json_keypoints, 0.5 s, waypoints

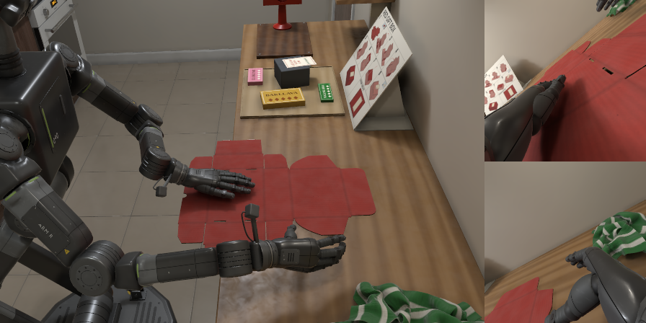R 706 -256 941, 46 81 -37, 88 -47 7, 96, tips 16 -12 122, 21 105 124, 4 107 125, -12 107 122, -28 103 103. L 469 0 826, 38 0 -93, -93 -1 -38, 28, tips 56 -104 74, 27 -140 101, 4 -153 102, -18 -145 97, -40 -122 87. Base. Camera 581 -1081 1746, -3 81 -58, 100 0 -5
{"right": {"points": [650.8, -352.5, 986.1, 654.9, -228.7, 937.0, 757.0, -283.1, 945.4], "thumb": [15.6, -12.5, 122.5], "index": [20.7, 105.5, 124.3], "middle": [3.9, 106.9, 125.4], "ring": [-12.4, 107.3, 121.7], "little": [-27.7, 103.3, 102.8]}, "left": {"points": [424.3, -0.4, 936.9, 447.0, -0.6, 816.7, 491.5, -0.2, 834.7], "thumb": [55.6, -103.8, 74.4], "index": [26.7, -140.4, 100.8], "middle": [4.1, -153.1, 102.1], "ring": [-17.9, -144.8, 97.0], "little": [-39.7, -122.1, 86.5]}, "base": [0.0, 0.0, 0.000]}

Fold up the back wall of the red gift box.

{"right": {"points": [655.0, -348.0, 978.1, 659.1, -224.2, 929.0, 761.2, -278.6, 937.4], "thumb": [15.6, -12.6, 122.4], "index": [20.6, 104.9, 124.9], "middle": [4.7, 107.2, 125.4], "ring": [-12.5, 107.2, 121.8], "little": [-27.6, 104.5, 102.5]}, "left": {"points": [418.4, -0.6, 908.6, 454.6, -0.7, 791.5, 497.8, -0.3, 815.3], "index": [26.6, -144.5, 96.4], "middle": [3.9, -152.9, 101.8], "ring": [-17.9, -144.9, 96.9], "little": [-40.4, -123.6, 84.2]}}
